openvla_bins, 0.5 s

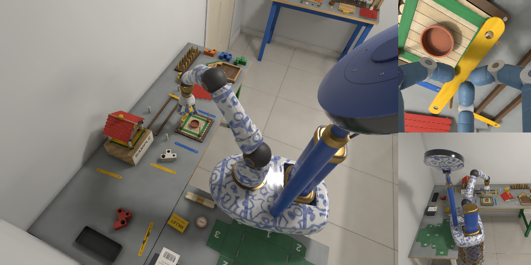R -70 -111 1418, -4 60 80, -90 -36 23, 14, tips 0 -20 133, 13 8 131, -7 7 132. Base. Camera 1183, 3 -60 -80

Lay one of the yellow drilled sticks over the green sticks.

121 124 133 135 129 126 0 128 128 128 128 128 128 128 128 128 128 128 128
